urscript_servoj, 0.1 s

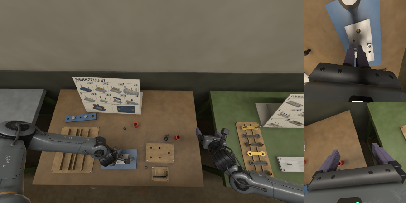R joints 9 73 -82 135 47 -58 -126, 311 -301 235, 62 -10 -78, -15 -99 0, 94. L joints 57 42 -130 111 -34 -42 -151, 188 219 60, 0 0 -100, -89 45 0, 11. Torso joints 724. Base. Head 0 69. Camera 216 0 951, 36 0 -93, 0 -100 0
servoj([0.1493, 1.2688, -1.4304, 2.3495, 0.8127, -1.0145, -2.1912]) # right
rq_move(0) # right
servoj([0.9906, 0.7255, -2.2635, 1.9308, -0.5904, -0.7346, -2.6378]) # left
rq_move(224) # left
set_torso([0.724])
set_base([0.000, 0.000, 0.0000])
set_head([-0.0013, 1.2016])

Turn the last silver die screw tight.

servoj([0.1496, 1.2702, -1.4303, 2.3500, 0.8111, -1.0143, -2.1895]) # right
servoj([1.0224, 0.6996, -2.3094, 1.9321, -0.5751, -0.7261, -2.7903]) # left
rq_move(254) # left
set_base([0.000, 0.000, -0.0003])
